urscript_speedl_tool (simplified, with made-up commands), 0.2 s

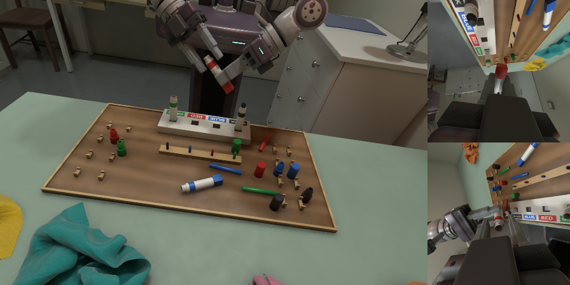R 17 229 554, 68 65 -32, -67 74 8, 42. L 54 260 537, -71 70 -5, -20 -26 -94, 20. Base. Camera 465, 8 66 75, 99 -12 0

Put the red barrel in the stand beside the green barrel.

right: speedl(in_tool([-0.002, 0.001, 0.025, 0.00, 0.00, 0.00]), a=5)
right: rq_move(141)
left: speedl(in_tool([0.000, 0.000, 0.000, 0.00, 0.00, 0.00]), a=5)
left: rq_move(254)
set_base([0.000, 0.000, 0.00])
